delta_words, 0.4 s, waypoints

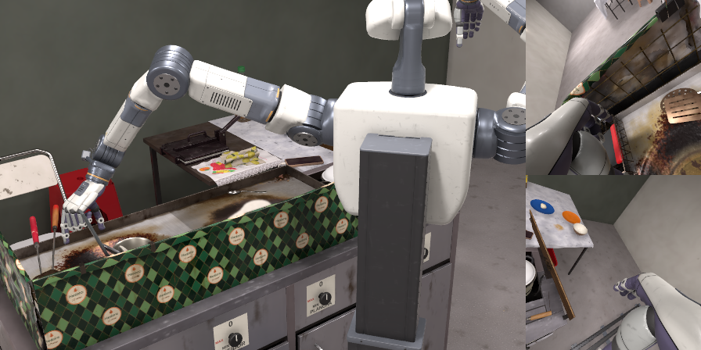R 562 436 1891, 0 100 0, 31 0 95, 96, tips 15 -12 123, 21 106 124, 4 106 125, -13 107 122, -28 104 102. L -496 807 1470, 5 100 -7, 74 1 67, 58, tips 15 3 124, 15 -97 126, 6 -43 74, -10 -40 66, -21 -39 60. Base. Camera 1236, -2 41 91, 100 4 0

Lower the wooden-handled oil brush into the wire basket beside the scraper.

R away 1 L right 76 up 11 away 74 tipnear 5 ccw 16 tipright 7 close 29t501478482i501520482m500500500r500500500l501500500 B500500500
